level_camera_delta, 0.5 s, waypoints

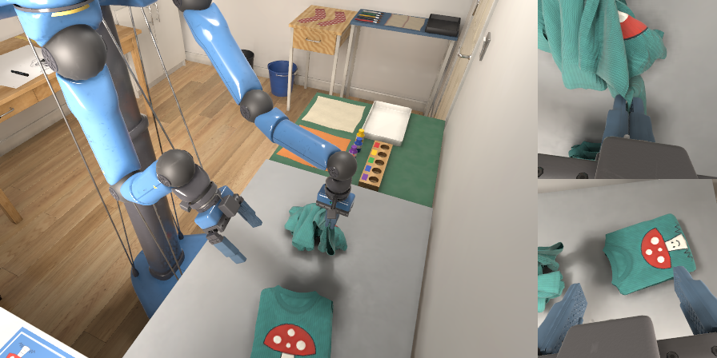R -45 630 479, 61 77 -20, -31 0 -95, 94. L 190 805 676, 0 100 0, 89 0 -46, 5. Base. Camera 958, 0 68 73, 100 -1 0

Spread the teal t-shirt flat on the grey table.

R500457500 L500458500500500500495 B500500500
